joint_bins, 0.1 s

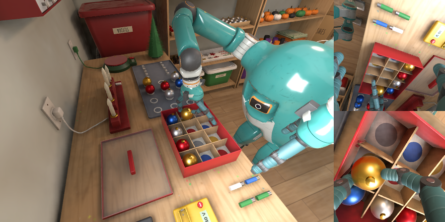R joints 140 55 -98 109 119 -73 -49, 430 -44 78, -8 7 -99, -56 82 10, 93, tips 0 -61 146, 12 -3 136, -12 102 129. L joints 39 132 12 118 -36 78 57, 370 252 221, 9 -24 -97, 95 33 1, 126, tips 0 75 145, 12 -74 147, -12 -74 147. Torso joints 383. Base. Camera 654 364 534, -20 -70 -69, -95 30 -4

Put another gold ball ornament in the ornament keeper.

126 127 127 129 126 130 129 158 128 128 128 128 128 128 128 128 128 128 128 128 128 128 128 128 255 128 128 128 128 128 128 128 128 128 128 128 128 128
